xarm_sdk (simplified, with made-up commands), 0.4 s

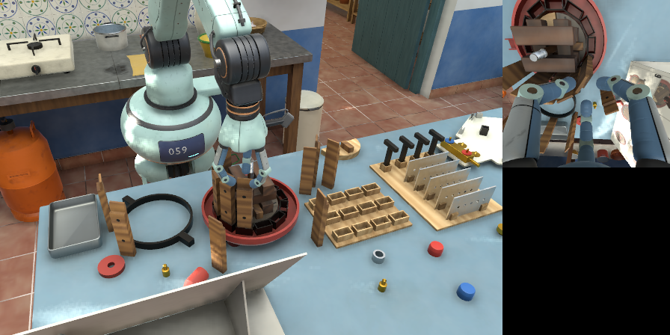R 523 39 193, -4 2 -100, 87 -50 -5, 34, tips 0 -25 147, 22 12 147, -22 13 146. Base. Camera 1129 -180 687, -75 29 -59, 36 93 1
arm.set_servo_cartesian([522.8, 39.2, 193.0, -177.3, 0.1, 60.1])
arm.set_gripper_position(204)
arm.move_thumb(0.0, -25.2, 146.6)
arm.move_index(21.5, 12.1, 146.6)
arm.move_middle(-21.9, 12.8, 146.3)
base.move(0.0, 0.0, 0.0)

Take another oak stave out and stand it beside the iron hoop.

arm.set_servo_cartesian([523.0, 39.2, 156.4, -177.4, 0.0, 60.1])
arm.set_gripper_position(198)
arm.move_thumb(0.0, -22.7, 146.5)
arm.move_index(19.6, 11.1, 146.5)
arm.move_middle(-19.9, 11.9, 146.2)
base.move(0.1, 0.0, 0.0)
